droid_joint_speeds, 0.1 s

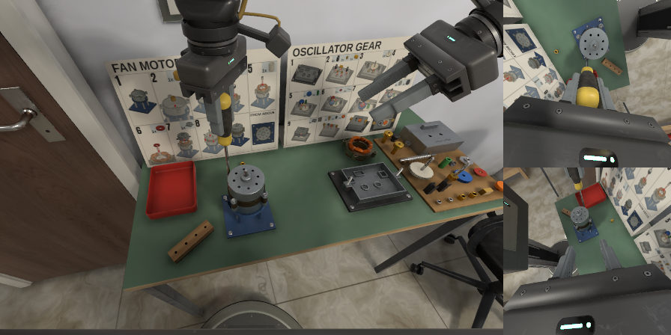R joints 130 59 -99 120 -49 44 91, 425 -196 316, 0 71 -71, 100 -1 0, 46. L joints 147 6 -117 107 -52 48 -99, 424 49 279, 0 1 -100, -92 40 0, 29. Torso joints 618. Base. Head 0 50. Camera 126 -1 510, 64 0 -77, 0 -100 0

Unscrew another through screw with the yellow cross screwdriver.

[0.00, 0.00, 0.00, -0.01, 0.00, 0.01, 0.00, 0.58, -0.15, 0.07, 0.23, -0.03, -0.31, -0.07, 2.17, 1.00, -0.002, 0.000, 0.000, 0.00, 0.00, 0.00]
